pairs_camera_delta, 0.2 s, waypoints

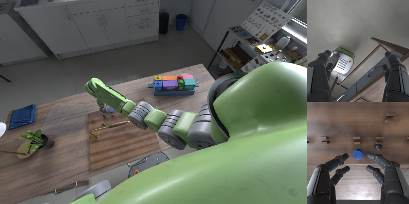R -306 41 830, -1 48 88, -94 29 -17, 43, tips 18 -30 147, 18 30 147, -18 30 147, -18 -30 147. L -533 618 396, 0 50 87, -84 -48 27, 126, tips 18 74 147, 18 -74 147, -18 -74 147, -18 74 147. Base. Head -30 60. Camera 777, 0 -50 -87

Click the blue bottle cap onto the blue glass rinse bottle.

R: position x=+0 y=+4 z=+7 rotation rx=+0.0 ry=-0.1 rz=+0.1 grip=+1 thumb thumb_x=+0 thumb_y=+0 thumb_z=+0 index index_x=+0 index_y=+0 index_z=+0 middle middle_x=+0 middle_y=+0 middle_z=+0 ring ring_x=+0 ring_y=+1 ring_z=+0 | L: position x=+0 y=+0 z=+0 | base forward=+0 left=+0 turn_left=+0.0
